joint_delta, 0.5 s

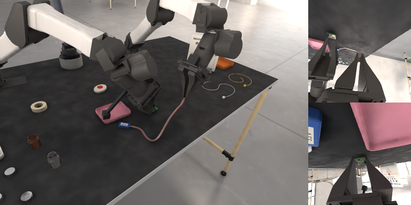R joints 38 59 48 42 57 -42, 487 113 13, 2 69 -72, -100 2 0, 24. L joints 2 50 45 74 53 -71, 562 213 81, 14 -60 -78, 98 22 0, 8. Camera 899 -188 418, -63 51 -59, 58 81 8

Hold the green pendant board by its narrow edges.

R529410665379600639497 L489512492508500622496
